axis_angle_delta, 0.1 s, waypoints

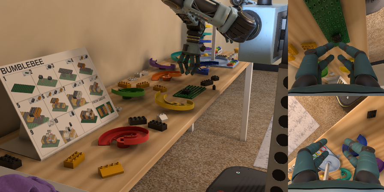R 310 -391 194, 0 1 -100, 50 87 0, 40, tips 19 -29 131, 19 28 131, -19 28 131, -19 -28 131. L 335 133 112, 6 18 -98, -95 32 0, 9, tips 19 13 131, 19 -12 131, -19 -12 131, -19 12 131. Base. Camera -372 1574 492, 52 -80 -30, -84 -55 0

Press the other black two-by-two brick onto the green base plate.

right position: 0.0 0.0 0.0; rotation: -0.97 -0.05 0.24 0.5; gripper: 4.1; thumb: 0.0 0.0 0.0; index: 0.0 0.0 0.0; middle: 0.0 0.0 0.0; ring: 0.0 0.0 0.0
left position: 0.0 0.0 0.0; rotation: 0.06 0.46 0.89 0.4; gripper: 0.9; thumb: 0.0 0.0 0.0; index: 0.0 0.0 0.0; middle: 0.0 -0.1 0.0; ring: 0.0 0.0 0.0
